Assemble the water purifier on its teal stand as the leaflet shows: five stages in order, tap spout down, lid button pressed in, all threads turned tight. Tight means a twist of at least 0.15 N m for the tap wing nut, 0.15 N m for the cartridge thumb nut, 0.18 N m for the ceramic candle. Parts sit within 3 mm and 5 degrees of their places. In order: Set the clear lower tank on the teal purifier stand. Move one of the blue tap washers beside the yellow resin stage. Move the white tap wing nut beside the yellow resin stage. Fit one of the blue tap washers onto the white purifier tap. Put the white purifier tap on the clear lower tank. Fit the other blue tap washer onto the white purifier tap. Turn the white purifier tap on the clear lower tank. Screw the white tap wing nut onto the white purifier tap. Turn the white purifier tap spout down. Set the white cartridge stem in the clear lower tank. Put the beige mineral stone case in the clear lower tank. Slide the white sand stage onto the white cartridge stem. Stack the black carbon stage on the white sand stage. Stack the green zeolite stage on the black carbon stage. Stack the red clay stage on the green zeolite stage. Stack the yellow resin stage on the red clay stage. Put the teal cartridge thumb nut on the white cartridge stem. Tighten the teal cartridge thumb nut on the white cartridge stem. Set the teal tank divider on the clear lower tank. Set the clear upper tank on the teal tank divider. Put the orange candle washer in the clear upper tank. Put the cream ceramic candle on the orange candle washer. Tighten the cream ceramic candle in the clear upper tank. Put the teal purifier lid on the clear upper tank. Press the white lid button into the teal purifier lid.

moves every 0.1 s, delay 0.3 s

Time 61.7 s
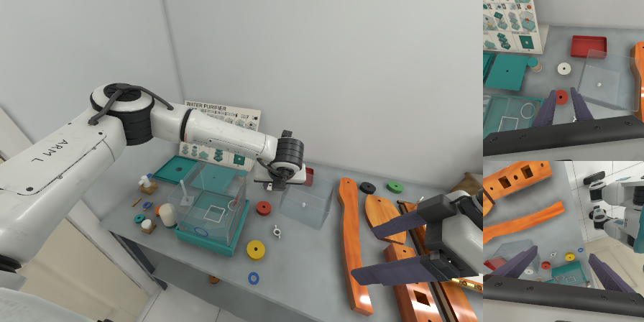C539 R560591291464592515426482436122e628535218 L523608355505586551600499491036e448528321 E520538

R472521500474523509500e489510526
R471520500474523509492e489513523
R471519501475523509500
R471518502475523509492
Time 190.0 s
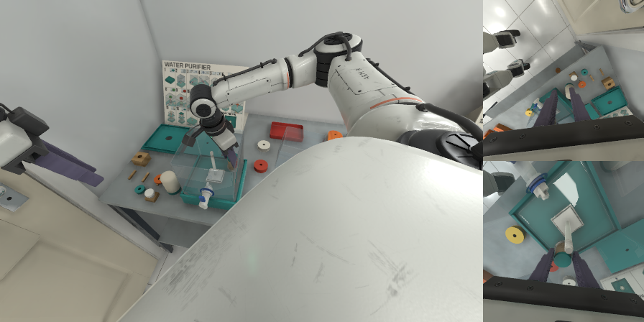C549 R488617356521597516442499581046e546532351 L414578309517597520423500563030e397540225 E451549

R500458500
R500455500e502482498
R500455500
R500456500
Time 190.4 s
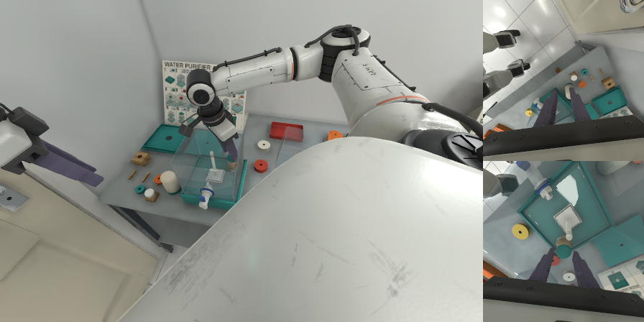C549 R488606356520597516442499581046e548528350 L414578309517597520423500563030e397540225 E451549

R500462500
R500469500
R500480500
R500492500
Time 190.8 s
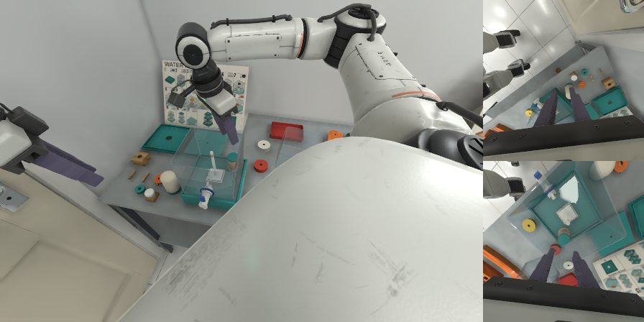C549 R488586356520597516442499581046e549521349 L414577309517597520423500563030e397540225 E451549

hold
R500500501
hold
B500500502
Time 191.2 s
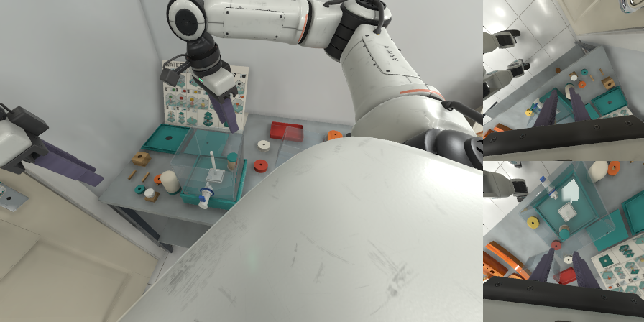C549 R488577356520597516442499581046e549519349 L414577309517597520423500563030e397540225 E451549

B500500510
B500500521
R499500499 B500500533
R498500499 L499500499 B500500543
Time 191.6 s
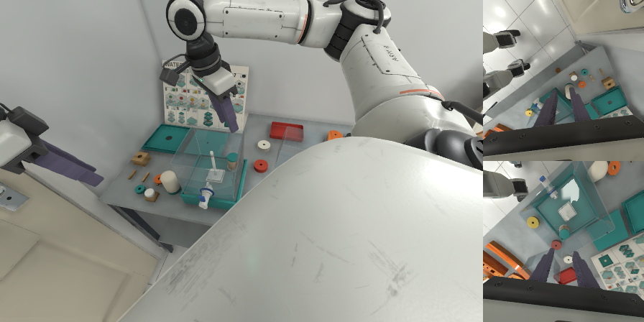C549 R488577356521597516442499581046e548519349 L414577309517597520423500563030e397540225 E451549

L499500499 B500500552
B500500560
B500500567
B500500572
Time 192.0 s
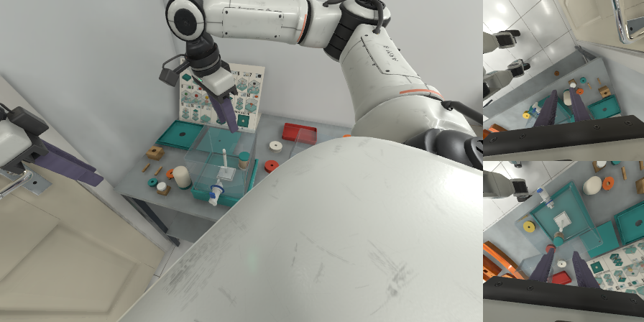C549 R487577356521597516442499581046e548518349 L414577309517597520423500563030e397540225 E451549

R499500500 L500500499 B500500576
B500500577
B500500577
L500500500 B500500576
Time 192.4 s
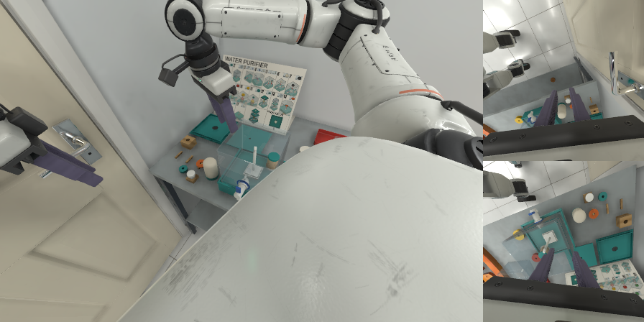C549 R487577356521597515442499581046e544518350 L414577308517597520422500563030e397540222 E451549

B500500573
B500500568
B500500561
R501500500 B500500553
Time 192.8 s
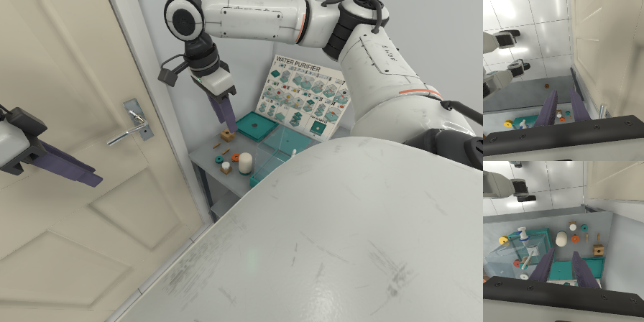C549 R487577356521597515442500581046e544518350 L414577308517596520423500563030e397540221 E451549

L501500501 B500500544
R501500500 B500500535
B500500524
R501500500 B500500512
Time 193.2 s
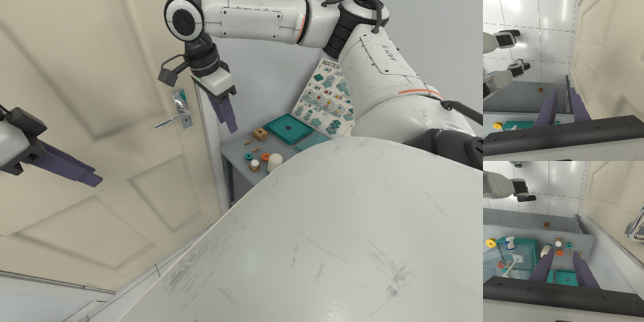C549 R487577356521597516442500581046e548518349 L414577308517596520423500563030e397540225 E451549

R502500501 L501500501 B497500500
B490500487
B479501472
R502499499 B468501459
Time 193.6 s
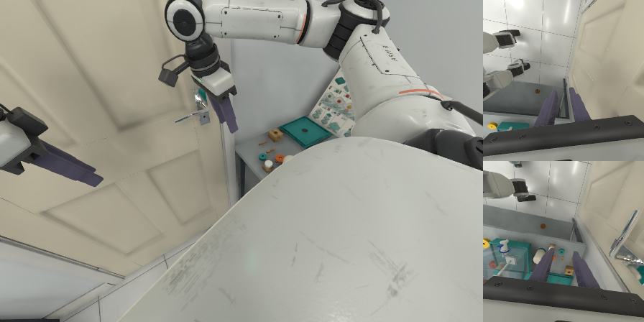C549 R487577356521597516442499581046e548519349 L414577309517596520423500563030e397540225 E451549

L503498499 B458502447
R502499499 L502499500 B451502438
L501499500 B447503432
B444504429
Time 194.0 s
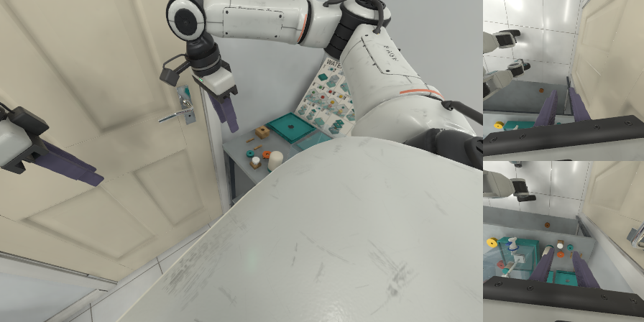C549 R488577356521597515442500581046e549519349 L414578309517596520423501563030e398540225 E451549

R500500500 L500500500 B444504428
B446504430
B451503436
B457502445
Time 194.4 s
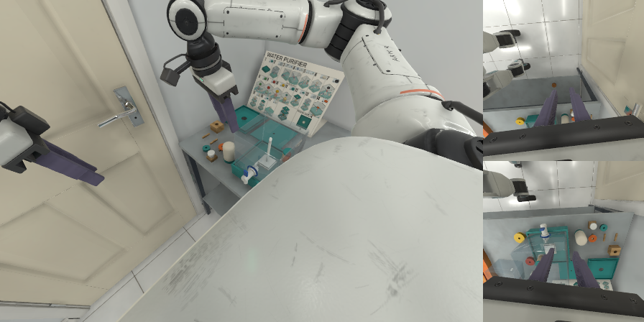C549 R488577356521597515442499581046e549519349 L414577309517597520423501563030e397540225 E451549

B466502456
B476501468
R498500500 L498501500 B487500482
R497501500 L497501500
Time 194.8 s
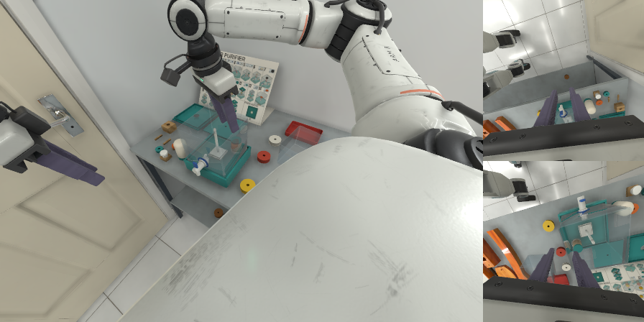C549 R488577356520597516442499581046e549519349 L414577309517597520423500563030e397540226 E451549

hold
hold
hold
hold
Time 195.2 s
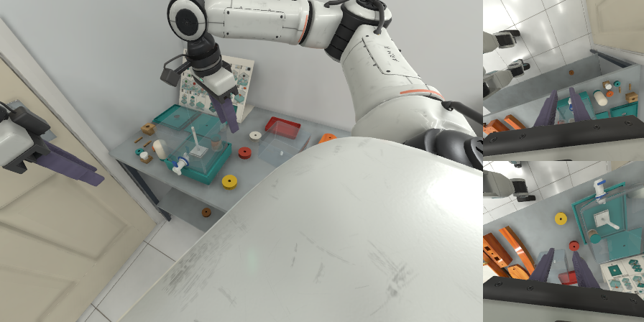C549 R488577356520597516442499581046e548519349 L414577309516597520422500563030e397540226 E451549

hold
hold
R504503508500501500500
R508507517500503500500
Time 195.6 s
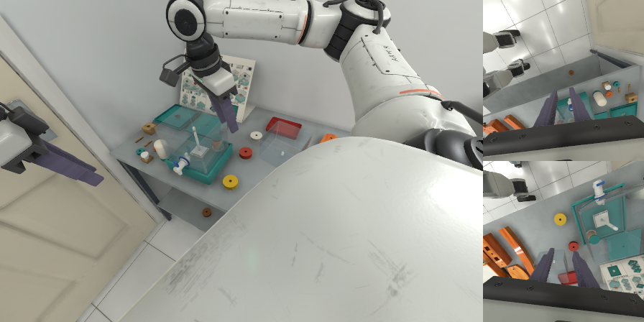C549 R488577356521597516442499581046e548519349 L414577309517597520423500563030e397540225 E451549

R512512526499504501500
R516516534499505501500
R518519538500506501500
R519521540500506501505
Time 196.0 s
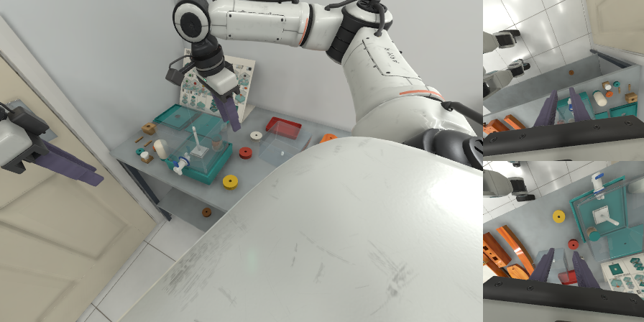C549 R490579361521597515444500583046e550520349 L414577309517597520423500563030e397540225 E451549

R519523539500505501500
R517525538500505501510e504507500
R517527537501506501500e502506500
R516529536501505501507e499508501
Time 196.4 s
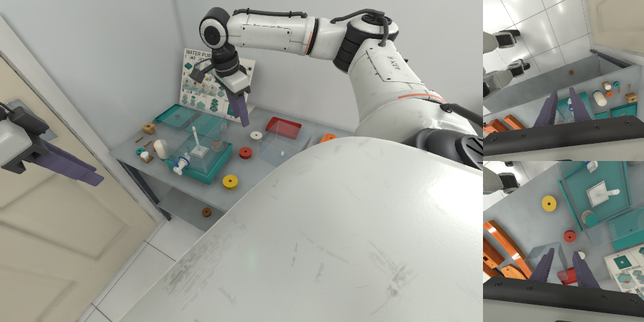C549 R498588377521597511452500587046e556524349 L414577309517597520423500563030e397540225 E451549

R516532534500505501500e495510502
R515534533500505501508e492510502
R514535532501505501500
R513534531501504501506
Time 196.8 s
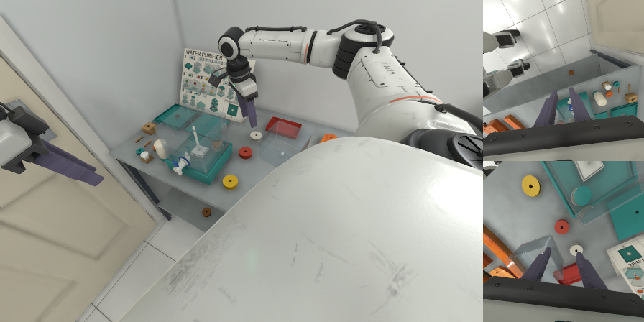C549 R505600393521597509459500591063e556528349 L414577309517597520423500563030e397540225 E451549

R512533529500504501500
R510532526500504501500
R506527517501502501500
R502520508
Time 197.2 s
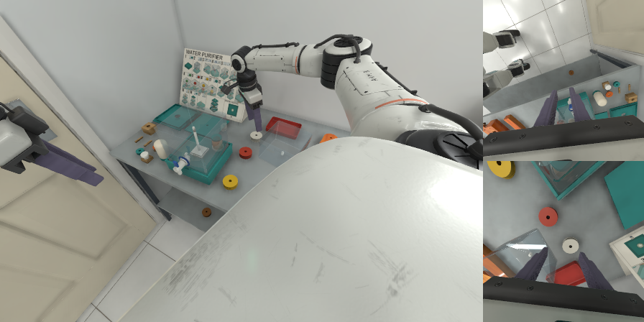C549 R512615407520598507466501594077e551533350 L414577309517597520423500563030e397540225 E451549

R499510502
hold
hold
hold
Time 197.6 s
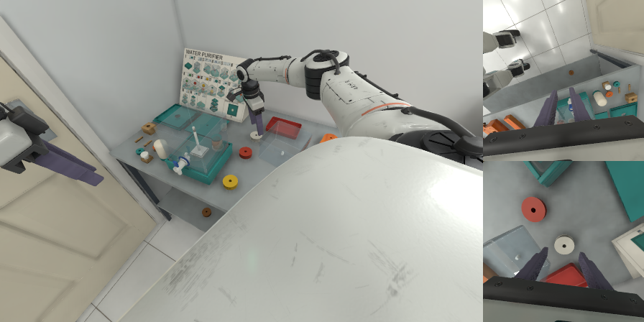C549 R515626413520598506469501595077e544539350 L414577309517597520423500563030e397540225 E451549

hold
hold
R499500501
hold
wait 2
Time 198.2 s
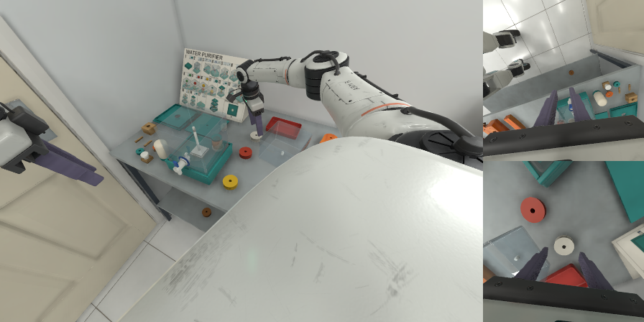C549 R514626413520598507468500595077e544540350 L414577309517597520423500563030e397540225 E451549

R500506499
R500514499
R499521499
R499524499
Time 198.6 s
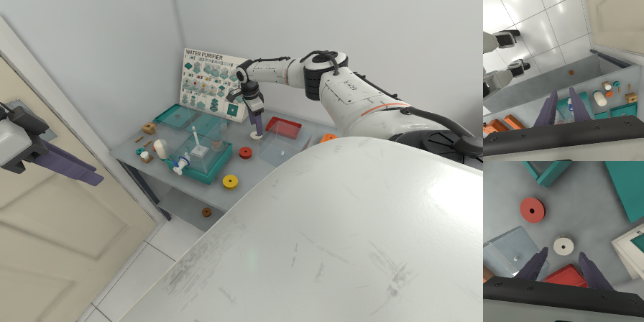C549 R514626414520598507468500595077e543540350 L414577309517597520423500563030e397540225 E451549

R500520500
R500514500
R500507500
hold
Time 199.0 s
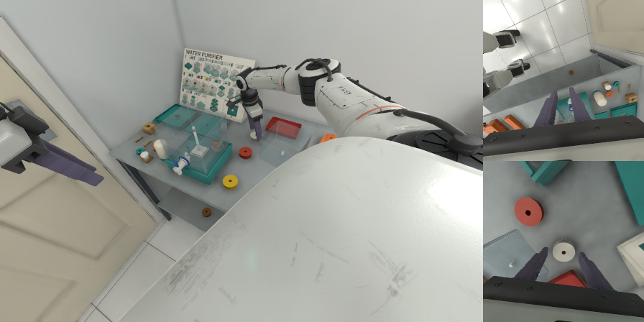C549 R514634413520598506468500595077e541544350 L414577309517597520423500563030e397540225 E451549

hold
hold
R500500500500501500494
hold
